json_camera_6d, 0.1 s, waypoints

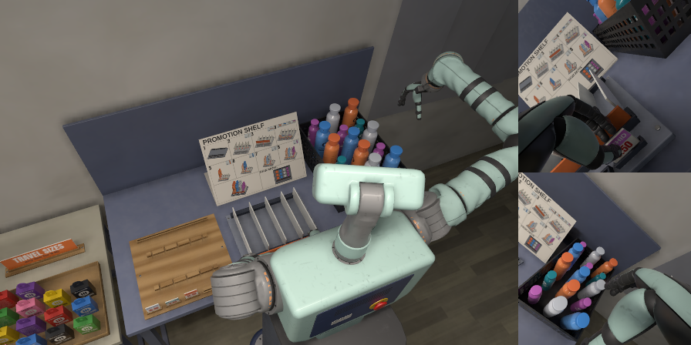R 484 -202 1225, 3 79 61, -28 -58 76, 81, tips 13 -10 103, 18 89 104, 3 90 105. L 209 268 1435, -2 49 87, 37 81 -45, 12, tips 13 -27 104, 20 -52 106, 6 -51 105. Base. Camera 1348, -1 -62 -79
{"right": {"position": [0.484, -0.202, 1.225], "rotation": [-0.960, 0.190, -0.206, -0.279, -0.581, 0.764], "gripper": 0.081, "thumb": [0.013, -0.010, 0.103], "index": [0.018, 0.089, 0.104], "middle": [0.003, 0.090, 0.105]}, "left": {"position": [0.209, 0.268, 1.435], "rotation": [0.927, -0.317, 0.199, 0.374, 0.809, -0.453], "gripper": 0.012, "thumb": [0.013, -0.027, 0.104], "index": [0.020, -0.052, 0.106], "middle": [0.006, -0.051, 0.105]}, "base": [0.000, 0.000, 0.000]}

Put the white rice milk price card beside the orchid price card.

{"right": {"position": [0.484, -0.202, 1.226], "rotation": [-0.958, 0.195, -0.210, -0.285, -0.582, 0.762], "gripper": 0.081, "thumb": [0.013, -0.010, 0.103], "index": [0.018, 0.089, 0.104], "middle": [0.003, 0.090, 0.105]}, "left": {"position": [0.202, 0.249, 1.407], "rotation": [0.928, -0.316, 0.199, 0.373, 0.810, -0.452], "gripper": 0.012, "thumb": [0.012, -0.026, 0.104], "index": [0.020, -0.052, 0.106], "middle": [0.006, -0.052, 0.105]}, "base": [0.000, 0.000, -0.001]}
